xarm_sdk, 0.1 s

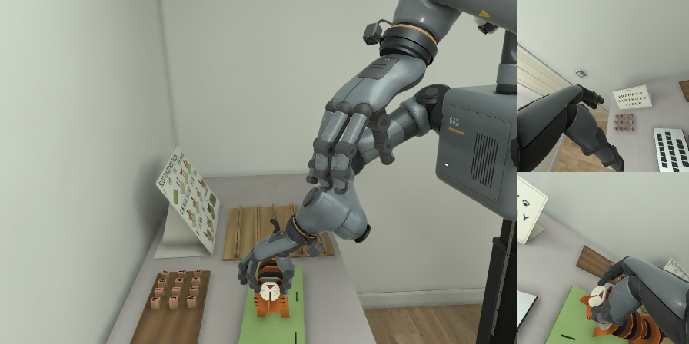R 610 72 179, 1 -5 -100, 91 -41 3, 56, tips 17 19 124, 26 74 124, 6 110 126, -18 104 121. L 539 334 532, 0 0 -100, -91 -42 0, 96, tips 17 13 122, 29 -106 123, 6 -107 125, -18 -107 121. Base. Camera 728 788 701, -13 -93 -34, -99 16 -4
right.set_servo_cartesian([610.4, 71.6, 178.8, 178.2, 2.4, 66.0])
right.set_gripper_position(500)
right.move_thumb(16.9, 19.1, 123.7)
right.move_index(26.0, 73.9, 124.4)
right.move_middle(5.6, 110.2, 125.6)
right.move_ring(-17.7, 103.6, 121.0)
left.set_servo_cartesian([539.2, 333.8, 531.8, 179.9, 0.0, -65.1])
left.set_gripper_position(850)
left.move_thumb(16.9, 12.7, 122.0)
left.move_index(29.1, -106.0, 123.5)
left.move_middle(5.6, -106.9, 124.6)
left.move_ring(-18.0, -107.0, 121.0)
base.move(0.0, 0.0, 0.0)

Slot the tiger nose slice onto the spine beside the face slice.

right.set_servo_cartesian([610.6, 71.8, 168.6, 178.2, 2.4, 66.0])
right.set_gripper_position(464)
right.move_thumb(17.4, 21.7, 123.5)
right.move_index(26.0, 71.2, 124.0)
right.move_middle(5.6, 110.4, 125.6)
right.move_ring(-17.4, 103.8, 121.0)
left.set_servo_cartesian([539.3, 333.5, 531.8, 179.9, 0.0, -65.1])
